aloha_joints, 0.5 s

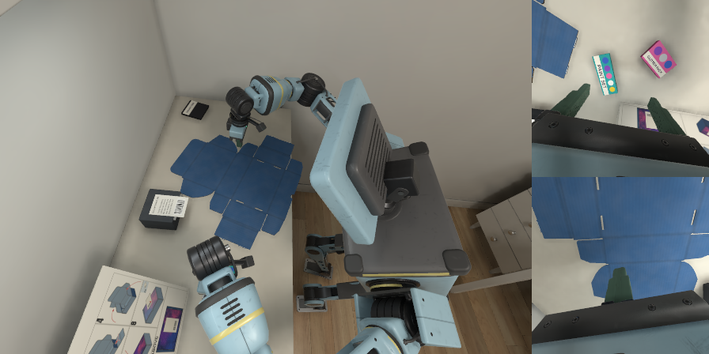R joints 136 52 -91 94 100 -100 48, 543 -314 120, -2 -1 -100, 10 99 -1, 0. L joints 147 36 -104 94 -70 90 -125, 538 186 134, 0 0 -100, 1 100 0, 102. Torso joints 330. Base. Camera 468 315 863, -5 -55 -83, -99 -8 11
[2.566, 0.630, -1.813, 1.646, -1.222, 1.564, -2.175, 0.93, 2.380, 0.906, -1.597, 1.633, 1.740, -1.741, 0.844, 0.00, 0.330, 0.000, 0.000, 0.000]

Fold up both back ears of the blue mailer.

[2.564, 0.627, -1.814, 1.641, -1.223, 1.564, -2.179, 0.93, 2.378, 0.903, -1.597, 1.628, 1.739, -1.740, 0.842, 0.00, 0.330, -0.047, 0.003, -0.190]
